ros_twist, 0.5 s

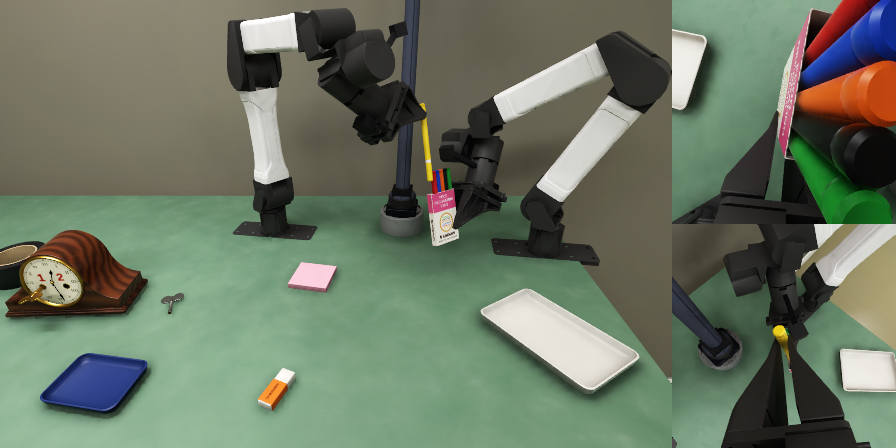R 117 36 295, -44 63 -63, 58 74 33, 9. L 125 111 83, 59 -19 -78, -62 -73 -29, 11. Camera 871 71 464, -86 -23 -46, -23 97 -5

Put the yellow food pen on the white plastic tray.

right_twist: {linear: {x: 0.093, y: 0.071, z: -0.034}, angular: {x: 0.03, y: -0.62, z: 0.14}}
right_gripper: {position: 0.006}
left_twist: {linear: {x: 0.029, y: -0.033, z: -0.017}, angular: {x: -0.13, y: 0.11, z: 0.24}}
left_gripper: {position: 0.009}
